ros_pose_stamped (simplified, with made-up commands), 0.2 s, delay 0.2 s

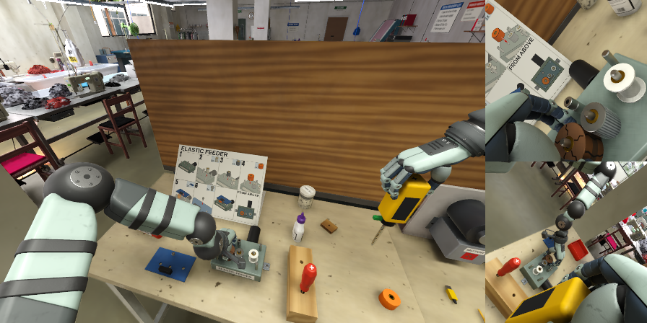R 472 -253 404, 0 0 -100, -4 100 0, 35, tips 13 10 104, 18 58 106, 3 59 105, -10 59 102. L 492 121 67, -1 0 -100, -100 10 1, 37, tips 13 -14 104, 20 -63 105, 5 -65 105, -8 -34 52. Base. Camera 143 14 672, 81 14 -56, 17 -99 0
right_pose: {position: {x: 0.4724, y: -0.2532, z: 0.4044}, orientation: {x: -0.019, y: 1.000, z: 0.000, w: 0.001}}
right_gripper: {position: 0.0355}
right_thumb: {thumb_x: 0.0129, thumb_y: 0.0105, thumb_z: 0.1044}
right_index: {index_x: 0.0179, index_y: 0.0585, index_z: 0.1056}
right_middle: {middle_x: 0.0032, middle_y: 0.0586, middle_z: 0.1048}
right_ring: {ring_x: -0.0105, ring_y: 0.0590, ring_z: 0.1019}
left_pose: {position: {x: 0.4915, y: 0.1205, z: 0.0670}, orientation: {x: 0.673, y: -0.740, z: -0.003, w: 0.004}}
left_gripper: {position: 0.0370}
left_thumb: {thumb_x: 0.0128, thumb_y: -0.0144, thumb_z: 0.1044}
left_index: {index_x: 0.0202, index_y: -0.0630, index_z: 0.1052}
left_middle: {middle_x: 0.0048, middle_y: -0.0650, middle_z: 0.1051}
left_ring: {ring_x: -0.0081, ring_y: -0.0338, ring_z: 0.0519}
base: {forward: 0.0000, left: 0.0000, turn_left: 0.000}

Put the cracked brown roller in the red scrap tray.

right_pose: {position: {x: 0.4718, y: -0.2530, z: 0.4056}, orientation: {x: -0.019, y: 1.000, z: 0.000, w: 0.001}}
right_gripper: {position: 0.0209}
right_thumb: {thumb_x: 0.0155, thumb_y: 0.0554, thumb_z: 0.0875}
right_index: {index_x: 0.0166, index_y: 0.0344, index_z: 0.0966}
right_middle: {middle_x: 0.0038, middle_y: 0.0428, middle_z: 0.0988}
right_ring: {ring_x: -0.0100, ring_y: 0.0536, ring_z: 0.1007}
left_pose: {position: {x: 0.4917, y: 0.1206, z: 0.0826}, orientation: {x: 0.673, y: -0.740, z: -0.003, w: 0.004}}
left_gripper: {position: 0.0220}
left_thumb: {thumb_x: 0.0135, thumb_y: -0.0246, thumb_z: 0.1028}
left_index: {index_x: 0.0194, index_y: -0.0560, index_z: 0.1039}
left_middle: {middle_x: 0.0047, middle_y: -0.0604, middle_z: 0.1041}
left_ring: {ring_x: -0.0081, ring_y: -0.0338, ring_z: 0.0489}
